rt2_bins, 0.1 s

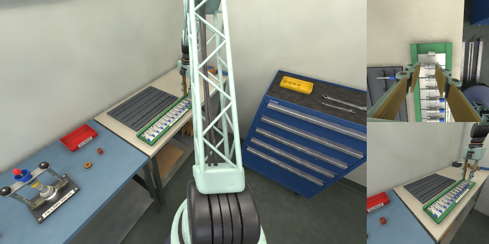R 568 -665 72, 1 0 -100, -99 16 -1, 40. Camera 27 143 726, 42 -58 -70, -81 -58 0

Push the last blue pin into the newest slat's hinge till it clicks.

0 135 131 127 130 129 99 218
